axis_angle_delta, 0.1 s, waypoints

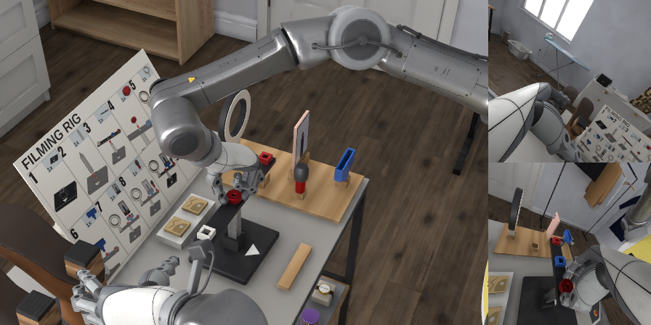R 604 -17 155, 0 0 -100, -67 -74 0, 24, tips 15 30 134, 26 69 135, 7 69 135, -11 46 60. L 618 348 330, 45 -78 -43, -83 -54 12, 104, tips 9 10 133, 25 -112 135, 6 -113 135, -11 -113 131. Base. Camera 249 893 1072, 26 -71 -65, -94 -34 0

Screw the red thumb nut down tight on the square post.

right position: 0.0 0.0 0.0; rotation: 0.02 0.01 1.00 4.0; gripper: 2.4; thumb: 0.0 0.0 0.0; index: 0.0 0.0 -0.1; middle: 0.0 0.1 0.0; ring: 0.0 -0.1 0.1
left position: 0.0 0.0 0.0; rotation: -0.70 -0.30 -0.65 0.2; thumb: 0.0 0.0 0.0; middle: 0.0 0.0 0.0
base: 0.0 -0.1 0.0
